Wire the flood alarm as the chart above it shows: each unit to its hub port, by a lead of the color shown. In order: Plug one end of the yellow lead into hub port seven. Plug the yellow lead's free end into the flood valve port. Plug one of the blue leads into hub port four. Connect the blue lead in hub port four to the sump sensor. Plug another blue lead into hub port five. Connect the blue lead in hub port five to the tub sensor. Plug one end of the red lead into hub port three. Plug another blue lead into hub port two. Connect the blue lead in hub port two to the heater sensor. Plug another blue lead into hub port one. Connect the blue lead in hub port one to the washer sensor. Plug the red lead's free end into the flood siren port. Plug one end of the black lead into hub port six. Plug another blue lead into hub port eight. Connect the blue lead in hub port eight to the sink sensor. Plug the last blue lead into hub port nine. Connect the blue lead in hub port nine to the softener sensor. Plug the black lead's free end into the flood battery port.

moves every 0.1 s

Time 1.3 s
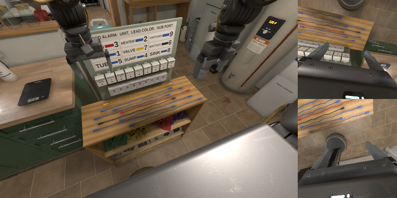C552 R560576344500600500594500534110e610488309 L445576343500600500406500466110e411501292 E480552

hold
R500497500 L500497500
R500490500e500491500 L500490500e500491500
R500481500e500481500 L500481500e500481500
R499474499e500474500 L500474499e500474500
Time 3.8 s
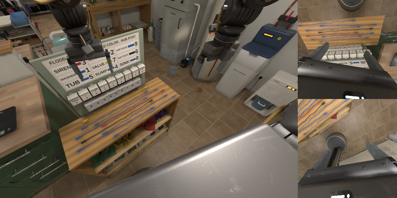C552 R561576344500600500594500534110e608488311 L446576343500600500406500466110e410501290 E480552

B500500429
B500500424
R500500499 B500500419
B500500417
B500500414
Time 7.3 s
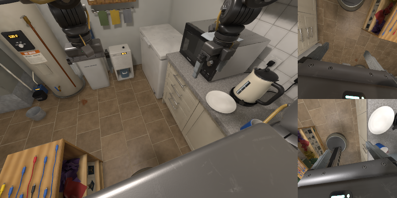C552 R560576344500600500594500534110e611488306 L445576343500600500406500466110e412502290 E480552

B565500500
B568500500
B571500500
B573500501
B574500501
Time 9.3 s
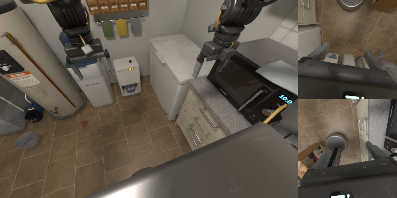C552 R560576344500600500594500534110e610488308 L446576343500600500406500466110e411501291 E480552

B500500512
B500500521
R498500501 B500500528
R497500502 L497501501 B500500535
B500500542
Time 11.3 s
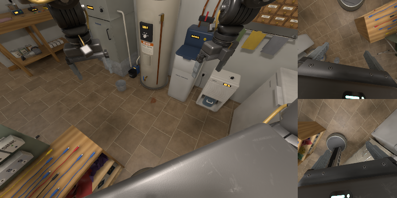C552 R560576344500600500594500534110e612488306 L445576343500600500406500466110e413502294 E480552

B500500583
B500500581
B500500578
B500500574
B500500569
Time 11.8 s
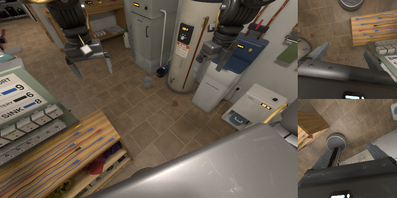C552 R560576344500600500594500534110e611488306 L445576343500600500406500466110e412502294 E480552

L501499499 B500500563
R502500499 B500500559
B500500552
B500500546
B500500540
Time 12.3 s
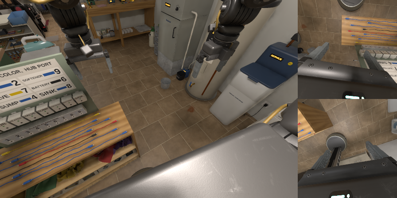C552 R560576344500600500594500534110e611488307 L445576343500600500406500466110e412501293 E480552

B500500531
R501500499 L501500500 B500500524
B500500518
R502500499 L502500500 B500500510
hold
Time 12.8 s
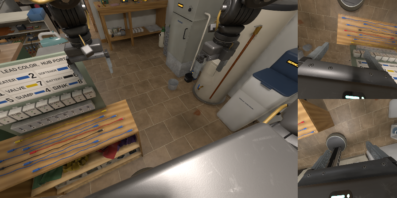C552 R560576344500600500594500534110e610488309 L445576343500600500406500466110e411502292 E480552

hold
hold
hold
hold
E501500
E514499
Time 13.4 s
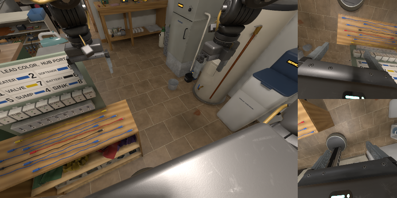C552 R561576344500600500594500534110e610488308 L446576343500600500406500466110e411502292 E480552

E539497
E572495
E606492
E632490
E648489
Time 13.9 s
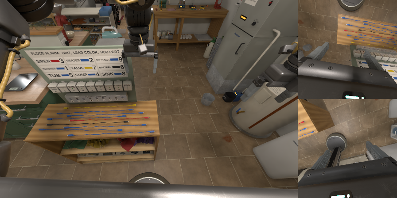C550 R604577305500600500599500488110e632488251 L501577355500600500401500512110e447502324 E507550

E651489
E642490
E622491
E593493
E556496
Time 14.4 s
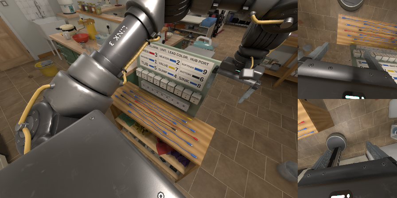C547 R627578224500600500571500430110e616489164 L576578327500600500429500570110e516503336 E545547

hold
hold
hold
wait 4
L500501500500501500500
L501502500500503499500
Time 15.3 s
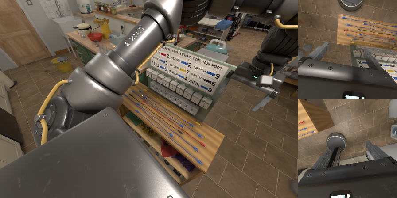C547 R627578216500600500567500425110e612489157 L582578322500600500434500575110e522503335 E548547

L501505501499505499500
L502507502499508498500
L503510502499511498500
L504513501499515497500e500512510
L505516501498518496500
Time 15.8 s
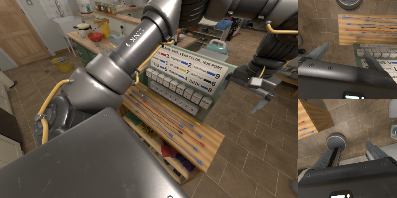C547 R627578216500600500567500425110e612489157 L583582322503600498446503584110e522506338 E548547

L506518502498520495500
L506520502498522494500e497517515
L506521501499525493500e496520517
L507523500499527491500e495523519
L508524499499529490500e494524519
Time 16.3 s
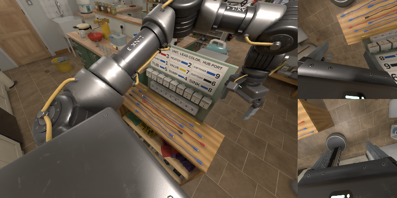C547 R627577216500600500567500425110e612489157 L587592323512599493484509598110e520515345 E548547

L508526499500530489500e493526520
L509526498500530487500e491527520
L509526497501531486500e489530521
L507526497502532484500e487532521
L507524496504532483500e487535520
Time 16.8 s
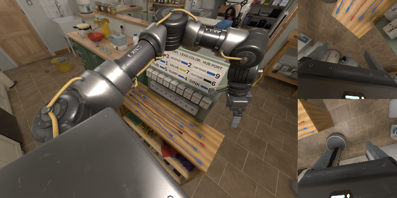C547 R626578216500600500567500425110e612489157 L591605322527595483537506593110e516529355 E548547

L506525496506532481500e484536520
L505524496507531480500e482537519
L504521498509529479500e478536519
L503519499511528478500e477537517
Re500499500 L502518500513527478500e476538515
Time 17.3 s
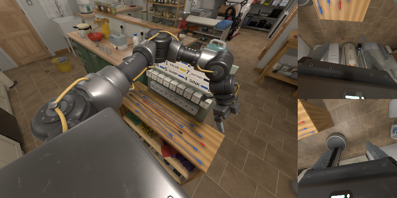C547 R627577216500600500567500425110e612489157 L594615320547585476576475561110e507546364 E548547

L500517501515525478500e474537514
L498514503516522478500e472537512
L495515505519520479500e471538510
L493512508521518480500e470535508
L490511510522515481500e468535506
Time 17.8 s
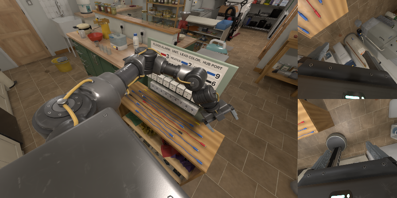C547 R626578216500600500567500425110e612489157 L592623322566572478575436517110e494564370 E548547

L488510513524513483500e466534505
L485510515525511485500e467529503
L483509517526510487500e465527502
L481509518526508490500e466526500
L479508519527506493500e467524499
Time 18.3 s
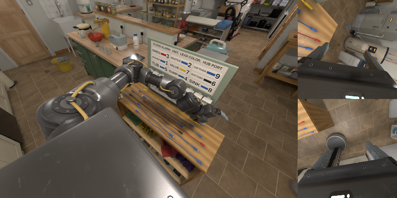C547 R627578216500600500567500425110e612489157 L585628330580560492556422473110e477579371 E548547

L476508520527505495500e467521498
L474508520526504497500e467518497
L472509520526504499500e467516496
L472508519525503501500e469514496
L471508519524502503500e470513495
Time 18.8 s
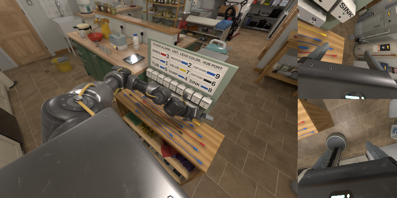C547 R627578216500600500567500425110e612489157 L572632340582556512550440437110e461587370 E548547

L471507518522502505500e473510495
L471506517521502507500e474508495
L471506516519502507500
L473505513517502507500
L474505512515501508500
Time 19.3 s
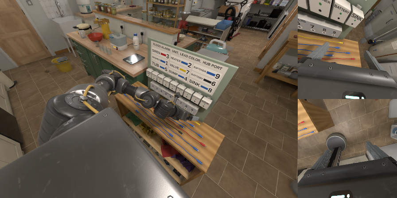C547 R627578216500600500567500425110e612489157 L558635348577557529552471420110e448591368 E548547

L476505511514501508500e483504495
L479504509512501507500e484505495
L481504508510501507500e485504496
L484502506508501506500
L487501505507501505500
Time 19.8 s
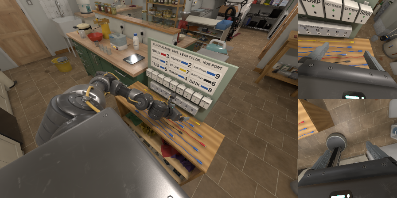C547 R627578216500600500567500425110e612489157 L548637352570560539553494415110e441592366 E548547

L490502504505501504500
L494501503
L497501501501500501500
hold
hold
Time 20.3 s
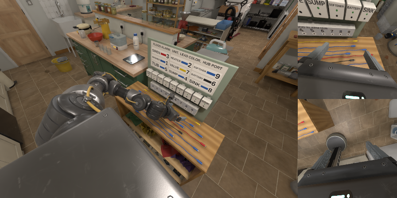C547 R627578216500600500567500425110e612489157 L544638354568560542552500415110e439592366 E548547

hold
L507506498500501500460
L514514495500502501460
L521525486500503501460
L526531477500504501500
